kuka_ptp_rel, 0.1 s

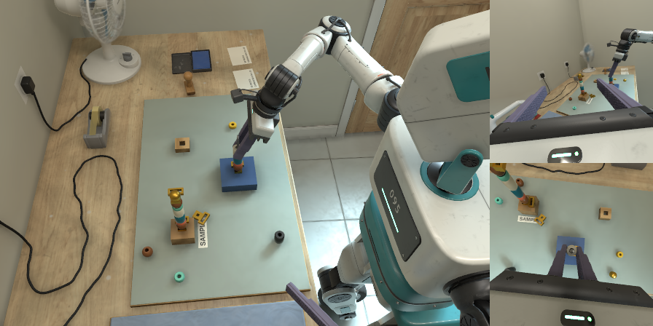R joints 87 76 -74 132 -100 89 59, 419 -308 143, 37 -2 -93, -7 -100 -1, 25. L joints 1 44 22 134 -77 56 -30, 424 175 293, 56 -83 -7, -83 -55 -6, 128. Torso joints 378. Base. Camera 488 386 1015, -7 -60 -80, -99 11 1

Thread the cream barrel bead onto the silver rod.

R: PTP_REL {A1 -0.08, A2 -0.10, A3 -0.06, A4 -0.19, A5 -0.11, A6 -0.09, A7 -0.08}
R: GRIP(45.5)
L: PTP_REL {A1 0.03, A2 0.01, A3 -0.05, A4 -0.02, A5 -0.02, A6 -0.01, A7 0.01}
